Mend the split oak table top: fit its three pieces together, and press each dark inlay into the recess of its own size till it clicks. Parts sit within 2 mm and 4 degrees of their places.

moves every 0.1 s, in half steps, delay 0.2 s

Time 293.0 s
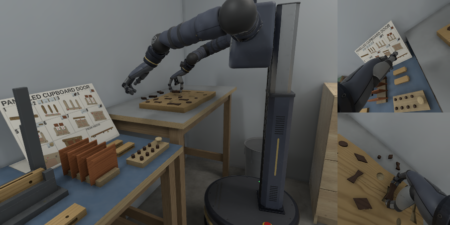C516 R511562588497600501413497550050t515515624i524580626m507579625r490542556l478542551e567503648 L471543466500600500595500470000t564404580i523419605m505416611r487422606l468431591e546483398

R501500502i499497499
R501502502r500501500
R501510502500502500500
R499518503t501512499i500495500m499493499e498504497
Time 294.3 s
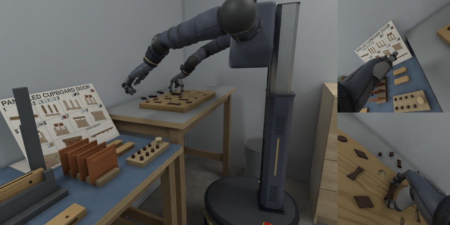C516 R511566588498600501414498551050t515515624i524580626m507580625r490543556l478542551e567504648 L471543466500600500595500470000t564404580i523419605m505416611r487422606l468431591e546482398

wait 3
Rt500509499
Rt500504500i500498500m500498500
R503502501t500499500i500501500m500501500
Rt500498500i500502500m500502500
Rt500497500i500503500m500503500
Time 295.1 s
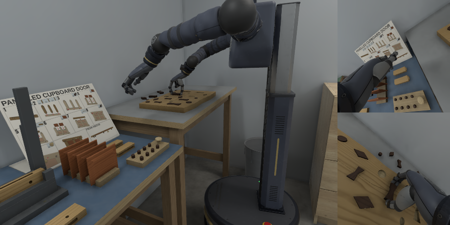C516 R511566588498600501414498551051t515514625i524580626m507580626r490543556l478542551e567504648 L470543466500600500595500470000t564404580i523419605m505416611r487422606l468431591e546482398

Rt500495500i500504500m500504500
R500502500t500489500i500508500m500508500r500498503l500499503
Rt499488500i500506500m500506500r500499503
Rt499489500r500498506l501498506
Rt499493500r500500504l500499503
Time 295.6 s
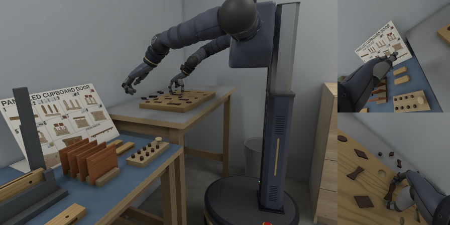C516 R511566588498600501414498551060t516511624i524586626m507586626r490543557l478542551e567504648 L471543466500600500595500470000t564404580i523419605m505416611r487422606l468431591e546482398

Rt500496500r500500502l500500503
Rt500498499r500500502l500500502
R500498500t500500499
R500492500t500501500r500500502
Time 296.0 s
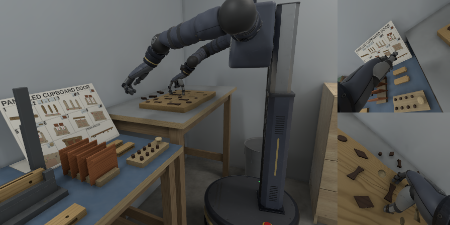C516 R511566588498600501414498551074t515500625i524589626m507589626r490541562l478540557e567504648 L471543466500600500595500470000t564404580i523419605m505416611r487422606l468431591e546482398

R500482500t500503500r500500502l501500501
R500476500t500504501
R498476501r500499501
R488484510503502505500t500502500r500499501l500499501
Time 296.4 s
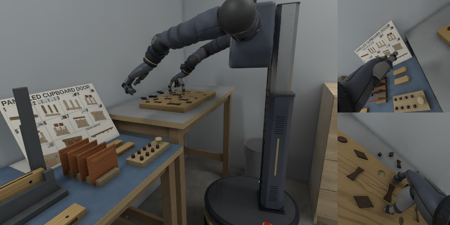C516 R511564588498600501414498551073t515501624i524590626m507589626r490541564l478540558e567504648 L470543466500600500595500470000t564404580i523419605m505416611r487422606l468431591e546482398

R474494519505502508500
R479498516
hold
R498500501
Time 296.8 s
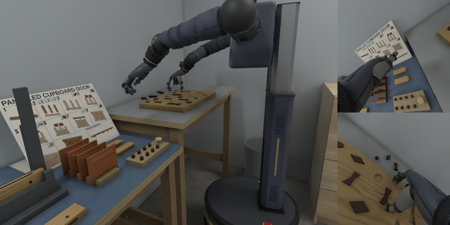C516 R508561590495600503414494551070t515504624i524590626m507589626r490540566l479539560e567502648 L471543466500600500595500470000t564404580i523419605m505416611r487422606l468431591e546482398

R500500500
R500500500
R485502510502500503500
R465504523503500508500e501490504
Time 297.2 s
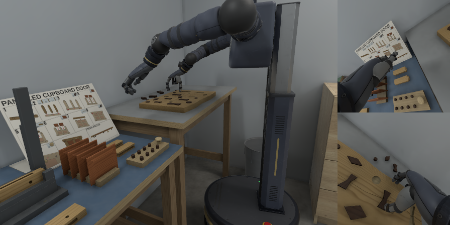C516 R507560591494600504414493551070t515504624i524590626m507589626r490540566l478539560e567502649 L471543466500600500595500470000t564404580i523419605m505416611r487422606l468431591e546482398

R471514521e501496502
R489522509
R500528500
R502528499
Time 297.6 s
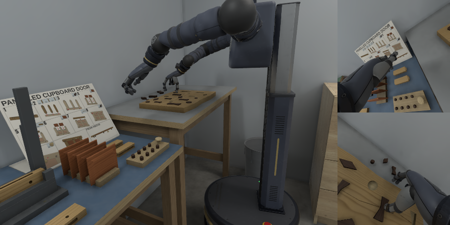C516 R502563595491599505415490551070t515504624i524590626m507589626r490540566l478539560e567501649 L470543466500600500595500470000t564404580i523419605m505416611r487422606l468431591e546483398

R504528499
Rt502501501
Rt503500501
hold
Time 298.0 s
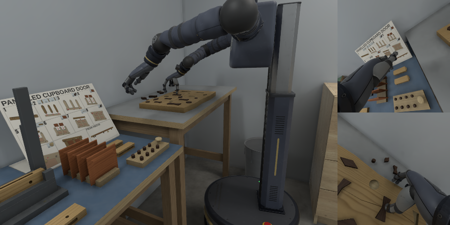C516 R502564594491600504415490551069t513505624i524590626m507589626r490540566l478539560e567503649 L471543466500600500595500470000t564404580i523419605m505416611r487422606l468431591e546482398

R504526502t503504501i500499500m499498500
R502508503504498502500t502512501i500491500m499489500
R499488510504496502500t502512501i500490500m500488500
R484478541505484504500t501511500i500490500m500488500
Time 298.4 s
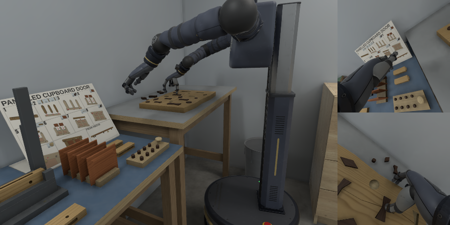C516 R502564594492600503414492551068t514506624i524589626m506588626r490540566l478539560e567503649 L471543466500600500595500470000t564404580i523419605m505416611r487422606l468431591e546483398

R473480575501468502500t500508500i500490500m500494500e560456544
R469488595500460500500t500502500i500494500m500496500e571452547
R467496598500456500500t500503500i500496500e568458539
R464498598499456498500t500503499i499497499m500497499
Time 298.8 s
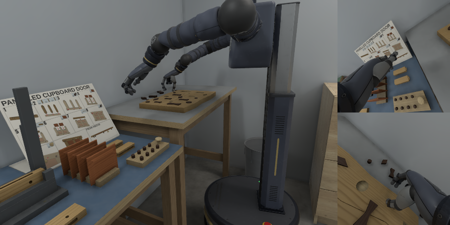C516 R498561605492600503407491536041t515519625i524575626m506574626r490540566l478539560e574498654 L470543466500600500595500470000t564404580i523419605m505416611r487422606l468431591e546483398

R464498598499458498500t500502500i500499500m500499500
R467498588500462500500t500501500
R472500578500466500500i500501500
R474500570500468500500
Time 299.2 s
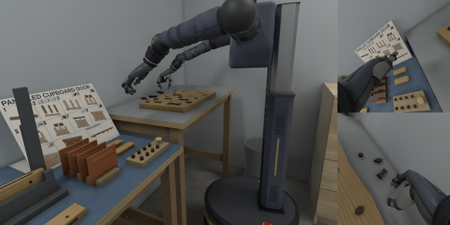C516 R490561627493600500400493504036t515521625i524572626m506572625r490540566l478539560e586489660 L470543466500600500595500470000t564404580i523419605m505416611r487422606l468431591e546482398

R476502566500470500500
R475504564500472500500
R476506559500474500500
R484516541500480500500
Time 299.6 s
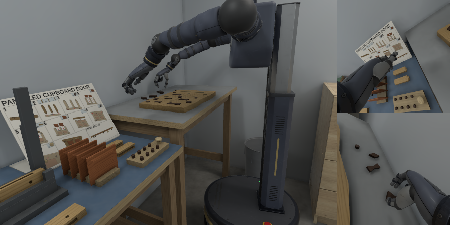C516 R484561642494600499402493481036t515521625i524573625m506572626r490540566l478539560e585486660 L471543466500600500595500470000t564404580i523419605m505416611r487422606l468431591e546482398

R492524524500486500500
R498518511
hold
hold
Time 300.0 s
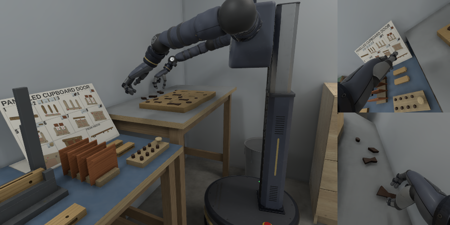C516 R481565650494600497405493469036t515521625i524573625m506572626r490540566l478539560e581492658 L470543466500600500595500470000t564404580i523419605m505416611r487422606l468431591e546482398

hold
R498516501t500504500i500497500m500496500
R498534501t500512500i500488500m500488500
R500536500i500488500
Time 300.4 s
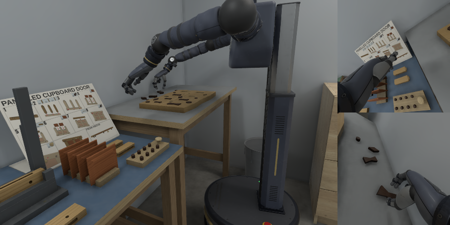C516 R481565650494600498405493468036t515521625i524573625m506572626r490540566l478539560e581492658 L471543466500600500595500470000t564404580i523419605m505416611r487422606l468431591e546482398

R500526500t500505499i500498500m500497499
R500514500t500502500i500497500m500497500
Rt500504499i500497499m500497499
Rt501509498i499494499m500494499r500500498l501501498
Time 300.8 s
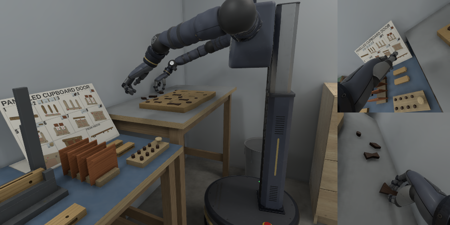C516 R481572651494600498405493468017t515531624i524564626m506563625r490540566l478539560e579496657 L470543466500600500595500470000t564404580i523419605m505416611r487422606l468431591e546482398

Rt501514496i499493498m500493497r500500497
R500500500t501513496i499494498r500500497l501500497
Rt501513496i499493498r500500497l500500497
Rr500500497
Rr500500497l500500498
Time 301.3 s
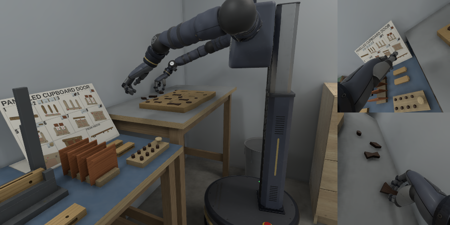C516 R481572650494600498405493468013t515532624i524561625m507560625r490540563l479540557e579497657 L470543466500600500595500470000t564404580i523419605m505416611r487422606l468431591e546482398

R500496500r500500497l500501498
R500478500
R505458497500496500500r500501497l500501498
R529448479500486500500
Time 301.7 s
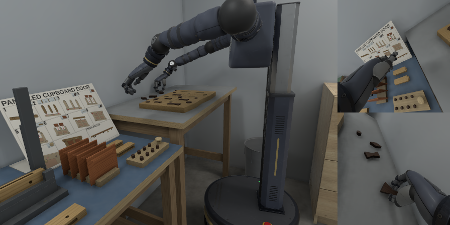C516 R481572650494600498405493468013t515532624i524561625m507560625r490540560l479540554e579497657 L470543466500600500595500470000t564404580i523419605m505416611r487422606l468431591e546482398

R555450459500476500500
R571466448500470500500t501513496r499501499l500501498
R580484443500466500500
R582496439499462498500
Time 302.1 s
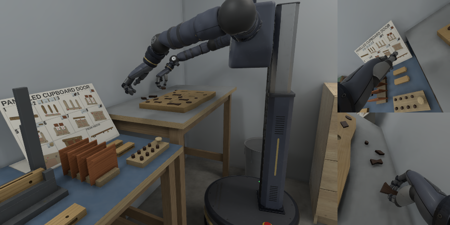C516 R487562646494600497409493459013t515532624i524561625m507560625r491541557l478541552e586492660 L470543466500600500595500470000t564404580i523419605m505416611r487422606l468431591e546482398

R583502436499462498500m499493497r500502499e547492510
R583502436499462498500e546490508
R582500439499462498500e542494506
R584502438499462498500e541498504
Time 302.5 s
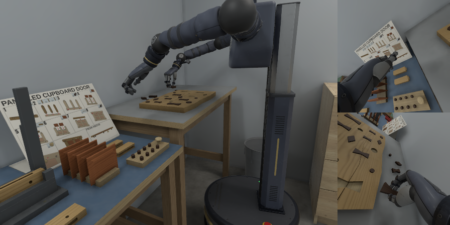C516 R505560633495600496423494436013t515532624i524561625m507560625r490542556l478542551e598490663 L470543466500600500595500470000t564404580i523419605m505416611r487422606l468431591e546482398

R579504441498466501500e535494503
R558508457499474498500e523498502
R534510475499484498500e510502501
R516508487
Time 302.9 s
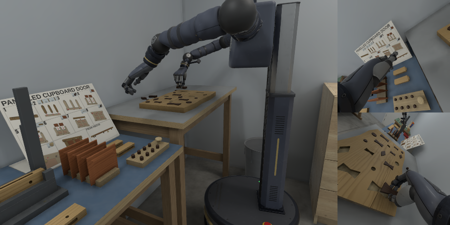C516 R523561619496600495443494418013t515532624i524561625m506560625r490543556l478542551e607489664 L471543466500600500595500470000t564404580i523419605m505416611r487422606l468431591e546482398

hold
R500500500
hold
R500502500500498500500
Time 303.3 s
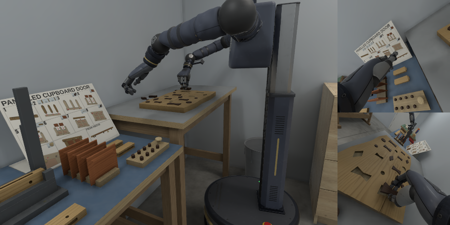C516 R527562616497600495449494414013t515532624i524561625m506560625r490543556l478542551e609489664 L470543466500600500595500470000t564404580i523419605m505416611r487422606l468431591e546483398

R499510498
R499518498
R500518500
R501514502
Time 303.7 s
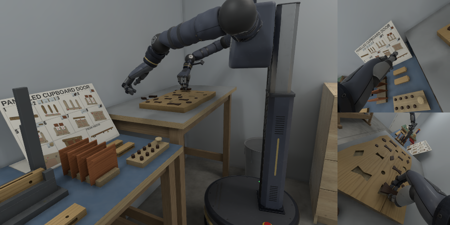C516 R527563616497600495450494414013t515532624i524561625m506560625r490543556l478542551e608489664 L471543466500600500595500470000t564404580i523419605m505416611r487422606l468431591e546483398

R501508502
R500506500
hold
hold
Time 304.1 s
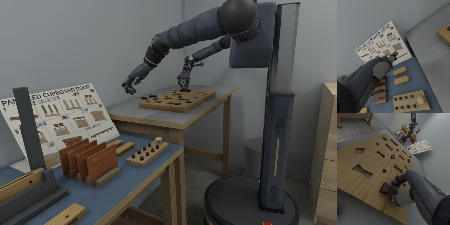C516 R527566616497600495450494414013t515533624i524561626m506560625r490543556l478542551e608490664 L471543466500600500595500470000t564404580i523419605m505416611r487422606l468431591e546483398

R500504500t501510497i499495498m500495498
Rt500503499i500498499m500498499
R500502500t500499500i500501500m500501500
R500498500t500498500i500502500m500502500
R499484498498498501500t500496500i500503500m500503500
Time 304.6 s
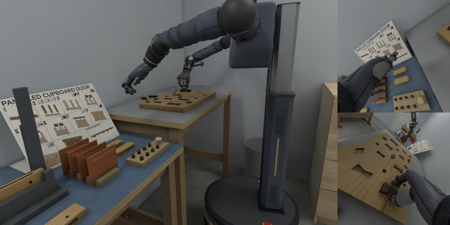C516 R527566616497600495450494414014t515532624i524562625m507561625r490543556l478542551e607490664 L471543466500600500595500470000t564404580i523419605m505416611r487422606l468431591e546483398

R497472495497498502500t500496500i500504500m500504500
R487480484495500503500t500495500i500505500m500506500r500498504l500498504
R479496475495502503500l500499503
R483514482497500502500r500498507l501498505
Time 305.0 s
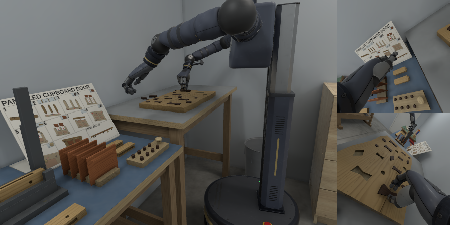C516 R527562615496600494451493413021t515529624i524565625m507564625r490543556l478542551e608490664 L470543466500600500595500470000t564404580i523419605m505416611r487422606l468431591e546483398

R494526494r500500504l501499503
R503532501r500500504
R503542501r500500502l500500502
R500544500t499500501r500500502
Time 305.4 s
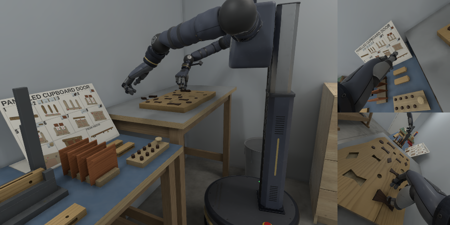C516 R523563612494599492451490414029t516525624i524569625m507569625r490541562l479539556e605491664 L471543466500600500595500470000t564404580i523419605m505416611r487422606l468431591e546483398

Rr500500502l500500502
Rt499499502
Rr500499501l501500502
R502540499t498498503
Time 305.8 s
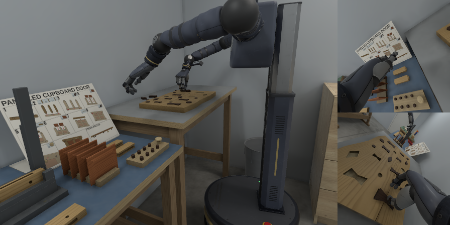C516 R524563612494600493450491414027t516526623i524569625m507569625r490541565l478539558e605491664 L471543466499600500595501470000t564404580i523419605m505416611r487422606l468431591e546483398

R501530497
R501518497t498497503
R499510498
R500500500t498497501
